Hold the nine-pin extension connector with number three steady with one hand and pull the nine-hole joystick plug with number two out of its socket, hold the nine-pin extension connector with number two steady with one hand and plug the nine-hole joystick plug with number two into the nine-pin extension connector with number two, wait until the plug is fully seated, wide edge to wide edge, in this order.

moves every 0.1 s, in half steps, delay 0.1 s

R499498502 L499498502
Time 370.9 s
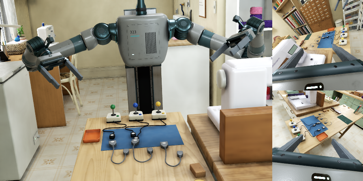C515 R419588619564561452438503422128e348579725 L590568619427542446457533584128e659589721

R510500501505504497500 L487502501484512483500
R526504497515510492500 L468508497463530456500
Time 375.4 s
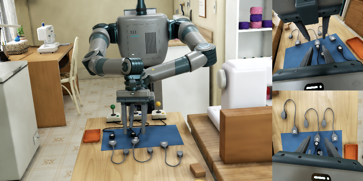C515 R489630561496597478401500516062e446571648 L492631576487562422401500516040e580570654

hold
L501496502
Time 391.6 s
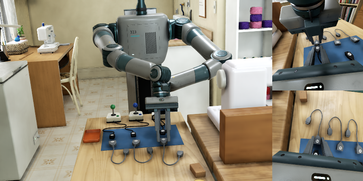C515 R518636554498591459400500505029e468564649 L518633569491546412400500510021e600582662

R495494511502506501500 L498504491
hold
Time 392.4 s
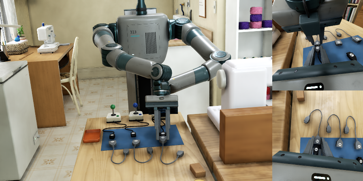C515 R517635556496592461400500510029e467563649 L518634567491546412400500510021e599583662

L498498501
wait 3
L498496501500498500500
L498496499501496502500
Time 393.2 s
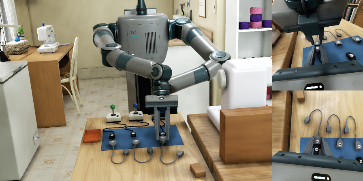C515 R517635556496592461400500510029e467563649 L518634566492546412400500509021e598583661

R500496506 L499500487
R499496510 L498498487498500499500
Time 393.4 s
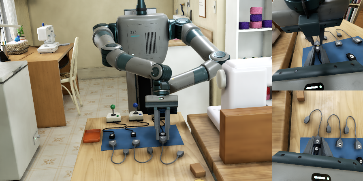C515 R517635556496592461400500510029e467563649 L518634566492547412400499508021e598583661

R501496513502500499500 L498498485
R501496517 L499498483
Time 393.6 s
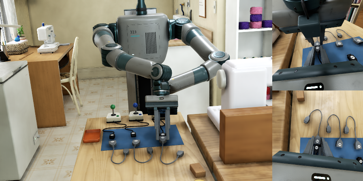C515 R517635556496592460400500510029e466563649 L518634565492547412400499508021e597583661

R504496522507500498500 L499498481
R504496524 L500498479496500499500
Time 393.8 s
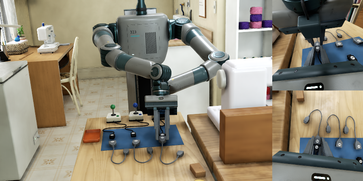C515 R517635556496591460400500510029e466563649 L518634564492547412400499509021e597583661

L501498482
R507496521506498500500
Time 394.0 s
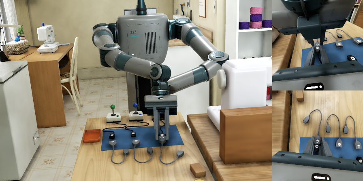C515 R516635556496592460401500510029e465563649 L517634564492547412400499509021e596583661

R508496517 L503498488498498499500
R507496512504498499500 L505498495
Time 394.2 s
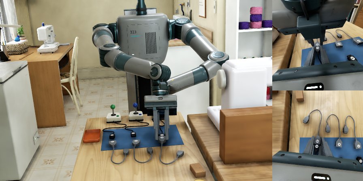C515 R516635556496591460401500510029e465563649 L517634564492546412400499509021e596583661

R504496507502498501500 L504496501500498500500
R501496502500500500500 L503496505500500500500
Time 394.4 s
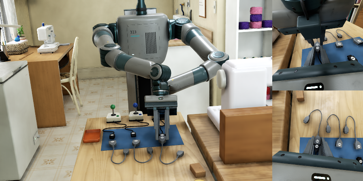C515 R517635556496592460400500509029e465563649 L518635564492547412400499508021e596583661

R500496500
hold
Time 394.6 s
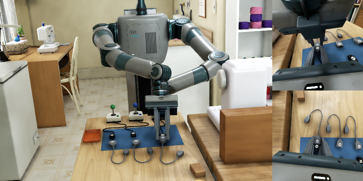C515 R517635556496592460400500509029e466563649 L518634564492547412400499508021e597583661

hold
R498498501
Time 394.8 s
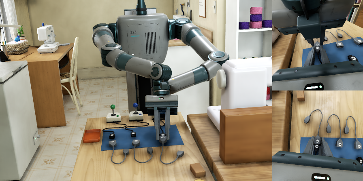C515 R517635556496592461400500509029e467563649 L518634564492547412400499508021e597583661

hold
L498498506500500500519
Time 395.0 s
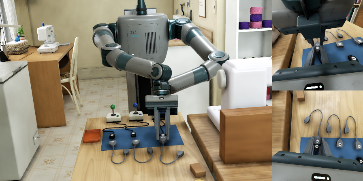C515 R517635556496592461400500509029e467563649 L518634564492547412400499508021e597583661

hold
L499496504
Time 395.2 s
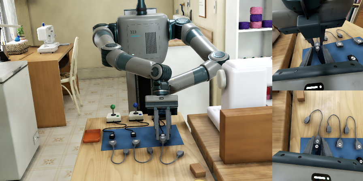C515 R517635555496592460400500509029e467563649 L518634564492547412400499508040e597583661

L500490508
R499498504498498499500 L501482517
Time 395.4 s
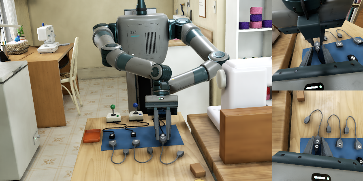C515 R517635555496592460400500509029e467563649 L518634564492547412400499508040e597583661

R500500500496494501500 L503474528
R500502494494490500500 L502466536
